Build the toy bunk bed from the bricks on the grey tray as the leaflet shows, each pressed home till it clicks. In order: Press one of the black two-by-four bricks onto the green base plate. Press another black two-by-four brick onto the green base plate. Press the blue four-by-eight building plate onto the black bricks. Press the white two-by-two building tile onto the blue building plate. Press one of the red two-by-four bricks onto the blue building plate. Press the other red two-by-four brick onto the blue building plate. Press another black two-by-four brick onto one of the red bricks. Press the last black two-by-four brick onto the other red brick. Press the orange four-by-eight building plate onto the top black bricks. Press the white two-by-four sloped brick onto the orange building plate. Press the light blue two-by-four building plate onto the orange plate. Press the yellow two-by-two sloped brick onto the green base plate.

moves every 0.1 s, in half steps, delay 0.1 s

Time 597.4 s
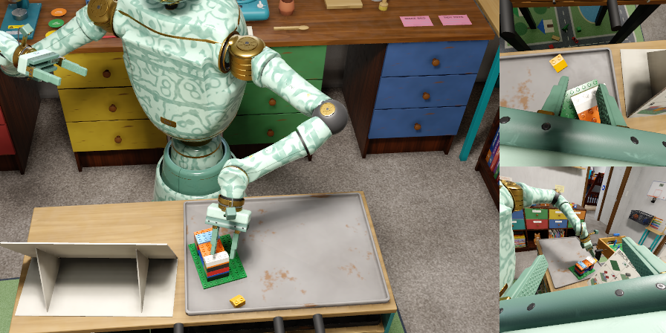C544 R392750585591512459467461414110e334794657 L490836505489584447402499519042e558763559

L520520464511464497500
L519524466511464499500
L518526470510464501500
L516528471510464501500
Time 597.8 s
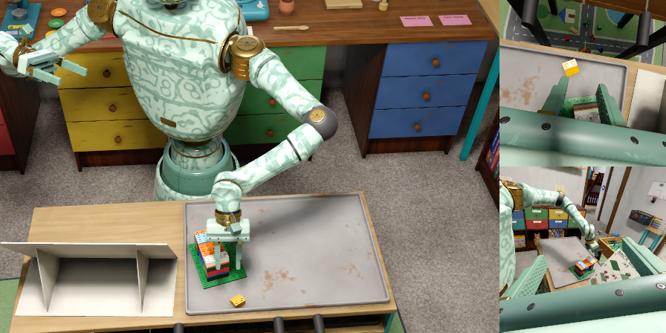C544 R392750585591512459467461414110e334794657 L494840498503588453400499492042e551764554

L514532475512464502500
L513534479512466502500
L510538482510464503500
L508538488510466503500
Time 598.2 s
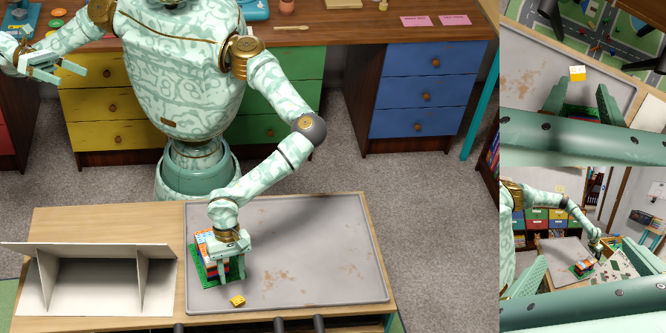C544 R392750585591512459467461414110e334794657 L497847493513592463406500465042e543767550

L506536494510472503500
L504530495506478502500
L501526496503486503500
L501520498503492503500
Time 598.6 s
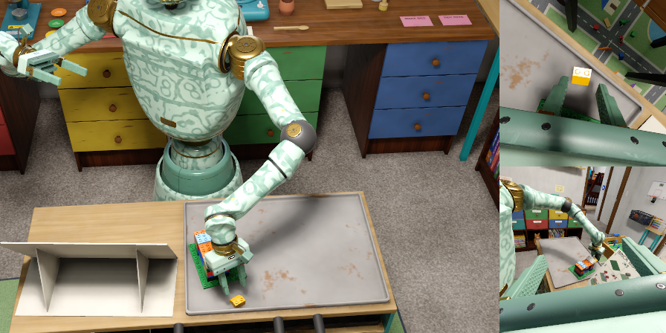C544 R392750585591512459467461414110e334794657 L498854492518594472415500447042e539770548

L501510498502496501500
hold
hold
hold
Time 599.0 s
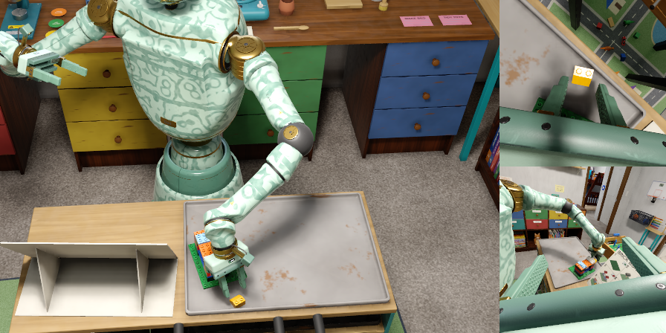C544 R392750585591512459467461414110e334794657 L498855493518595473416500445042e538770548

hold
L501502496
L501500498
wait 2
L499504496
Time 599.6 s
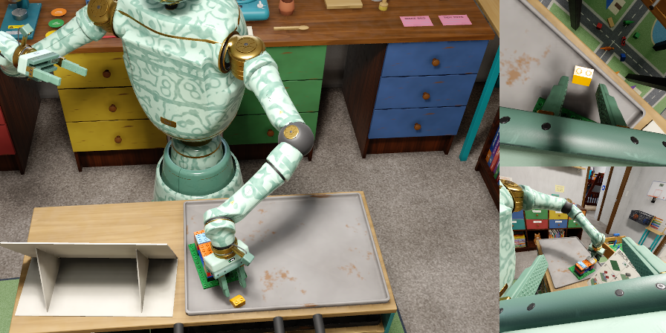C544 R392750585591512460467461414110e334794657 L498855493518595473416500445042e538770548

hold
L504510493
L511520485
L512528483
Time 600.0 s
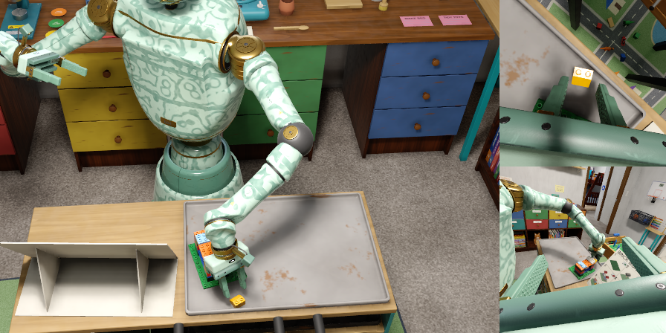C544 R392750585591512459467461414110e334794657 L499857491518595473416500445042e537771547

L508534488
L504532493
L501526496500502500500
L501516496
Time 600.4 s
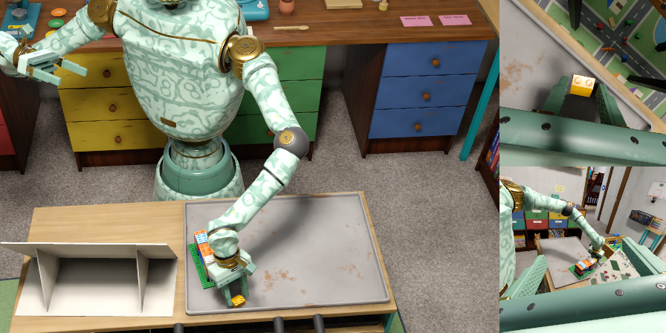C544 R392750585591512459467461414110e334794657 L500862490518595473416500445042e535774547

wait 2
L501504498
hold
L501504496500500500460
L501504496500500500460
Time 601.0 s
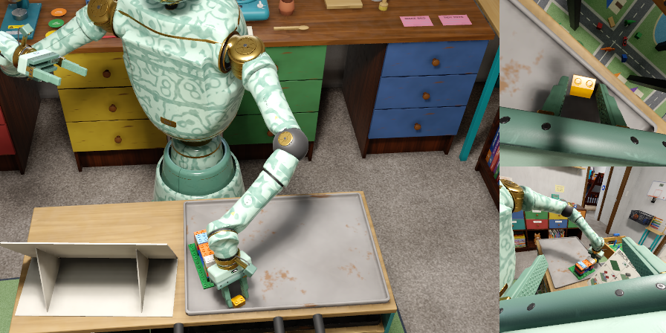C544 R392750585591512459467461414110e334794657 L500863490518595473416500446042e535774547

L501504498500500500470
hold
L501492496500502500500
L499476496500504500500
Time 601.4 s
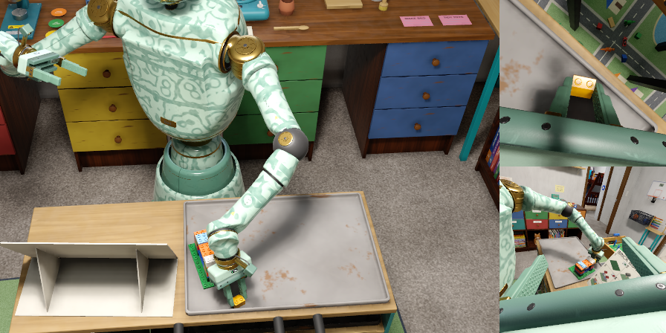C544 R392750585591512459467461414110e334794657 L500863490518594472416500446030e536774547

L498460499502514501500
L497450503502526501500
L498446506500534500500e540462513
L496450511500536500500
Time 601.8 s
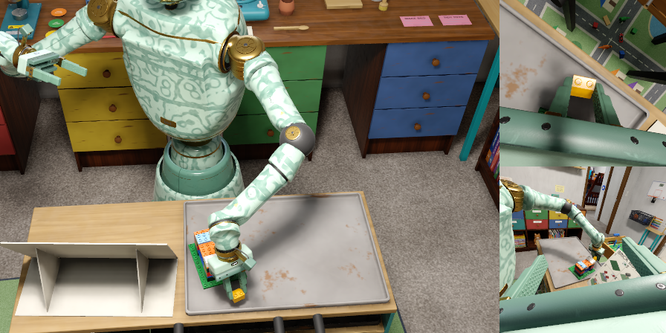C544 R392750585591512460467461414110e334794657 L500853491514594470409500458030e542768549

L496456518502536501500
L497462522502534501500
L495466528502536501500
L494472532502536501500
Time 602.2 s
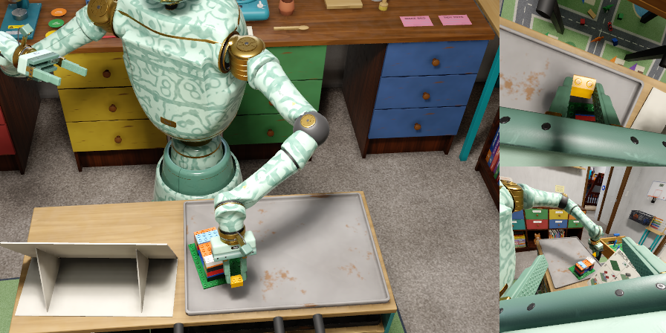C544 R392750585591512460467461414110e334794657 L499843496505594467401500485030e551764554

L495476534500536500500
L494480536500536500500
L493486540502536501500
L495490542502536501500
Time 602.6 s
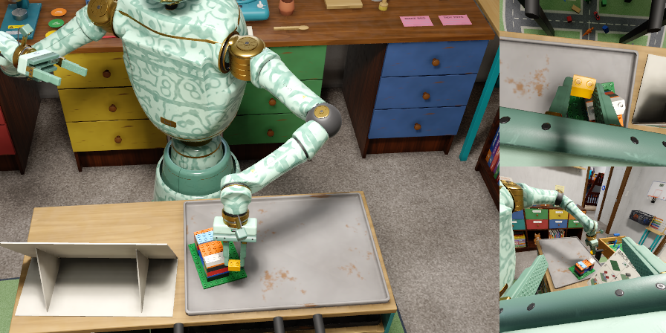C544 R392750585591512460467461414110e334794657 L497837505496594467401500513030e559762560

L494496544502536501500
L494500544502536501500
L495506542500536500500
L495510542500536500500
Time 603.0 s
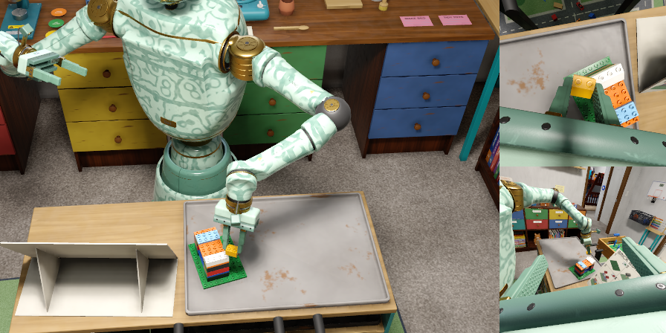C544 R392750585591512460467461414110e334794657 L496835515487594470408500539030e564762565

L495514542502536501500
L495518542502536501500
L496524539502534501500
L494528536500536500500
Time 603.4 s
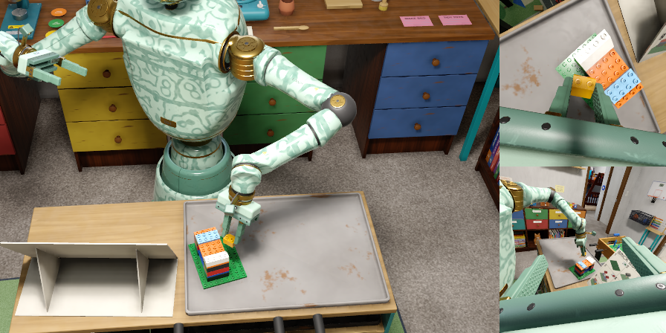C544 R392750585591512460467461414110e334794657 L495838525479594474422500563030e568762569

L495534534500536500500
L496538530502536501500
L498542525502536501500
L498546520501536498500
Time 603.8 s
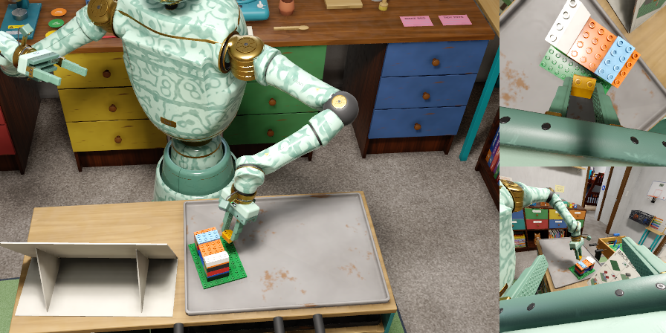C544 R392750585591512460467461414110e334794657 L493845533473594481442500582030e568763570

L499546515500532500500
L499544510500528500500
L501538504500522500500
L500532500502514501500
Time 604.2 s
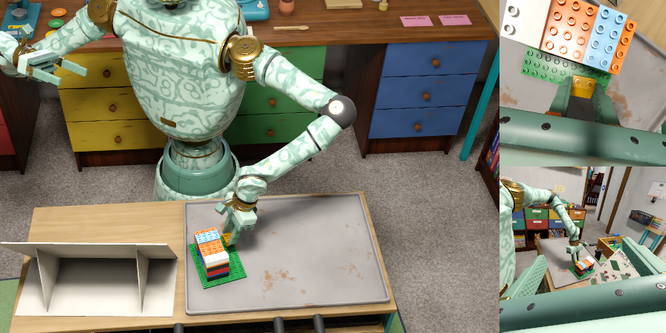C544 R392750585591512459467461414110e334794657 L493855536470594487463500593030e566766568

L501524498502508501500
L503512497e496496494
hold
hold
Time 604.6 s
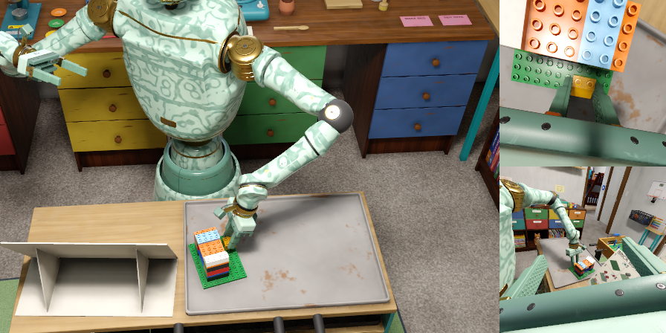C544 R392750585591512459467461414110e334793657 L493858536469594489468500595030e565766566

L501504498
L501506498
L501512498
L501516496
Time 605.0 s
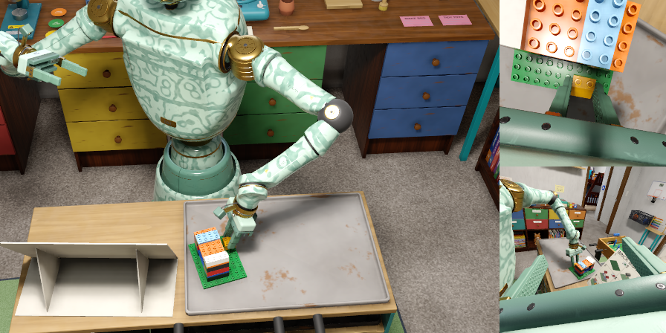C544 R392750585591512459467461414110e334794657 L493859537469594489467500595030e565766566

L501514496
L503510497
hold
hold
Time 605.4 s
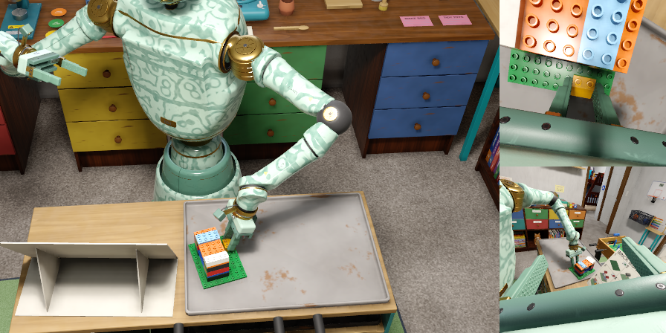C544 R392750585591512459467461414110e334793657 L493860536469594489467500595030e564767565

hold
L503506499500502500500
L504504501
L504504499
L504506495
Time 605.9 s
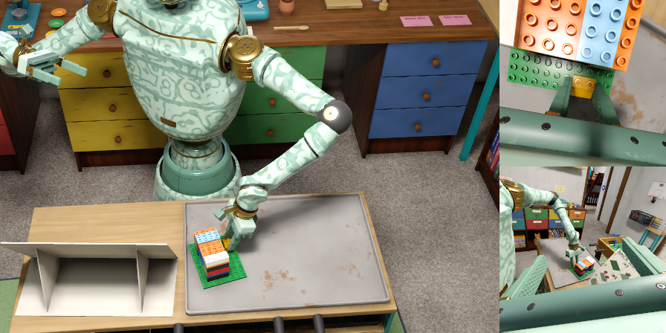C544 R392750585591512460467461414110e334794657 L493861537468594489468500595030e564766566

L501512496
L501518496
L501522496
L501522496
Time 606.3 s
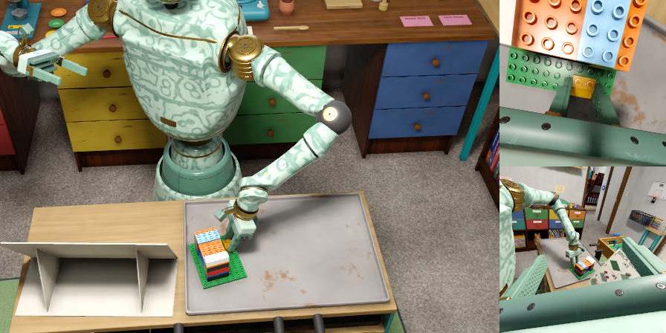C544 R392750585591512460467461414110e334793657 L493862537468594489468500595030e564767565

L501524496
L501522496
L503514497
L503506497
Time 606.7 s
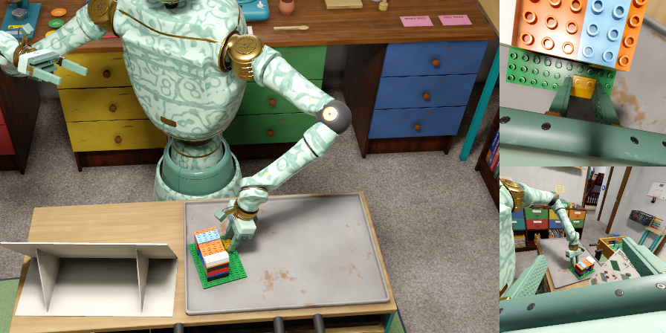C544 R392750585591512459467461414110e334794657 L493862537468594489468500595030e564767565

L503504497
L503504497
hold
hold
L503504497502500501520
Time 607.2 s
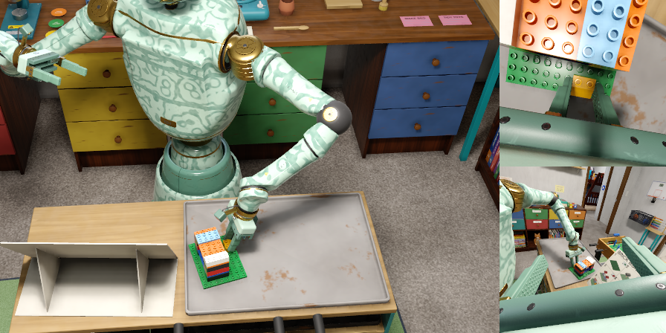C544 R392750585591512459467461414110e334794657 L493861537468594489468500595030e564767566

hold
L501502496
L501500496501500498500
L501498496
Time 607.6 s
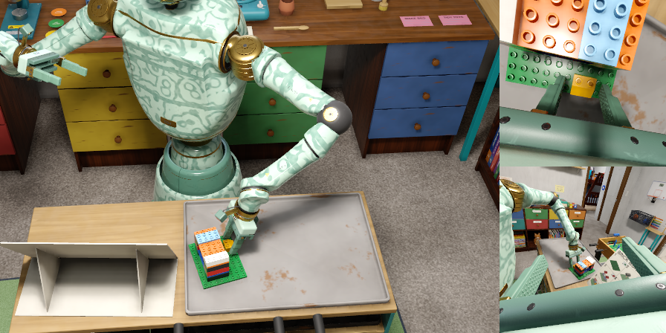C544 R392750585591512460467461414110e334794657 L494861537468594490468500595050e564767566

L501480498
L501456498
L499428496
L501410496
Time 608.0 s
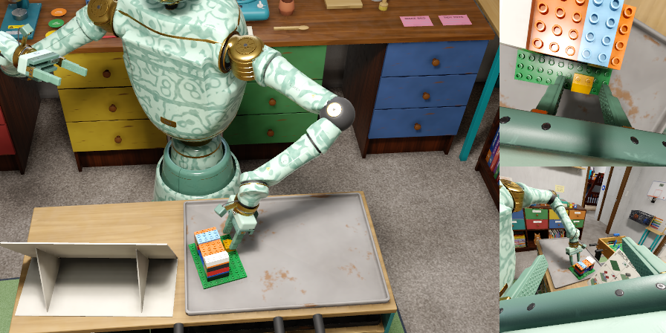C544 R392750585591512460467461414110e334794657 L493852537469594490468500595050e567764569

L501412496
L501426496
L499442496
L499462496
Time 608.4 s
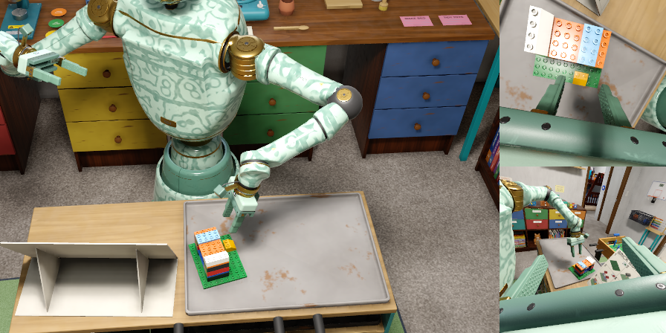C544 R392750585591512460467461414110e334794657 L494834536469594489468500595050e572760574

L501482498
L501496498
L501502496
hold
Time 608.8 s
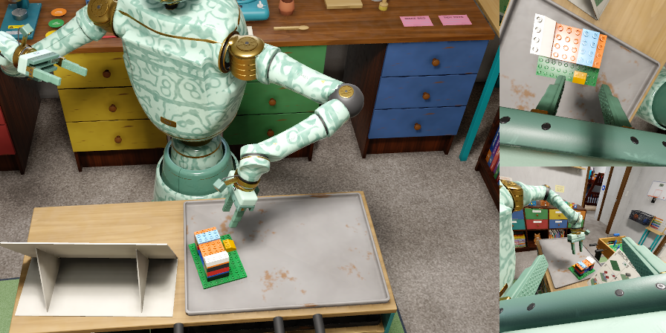C544 R392750585591512460467461414110e334794657 L493832536469594490468500595050e572760575

hold
hold
hold
hold
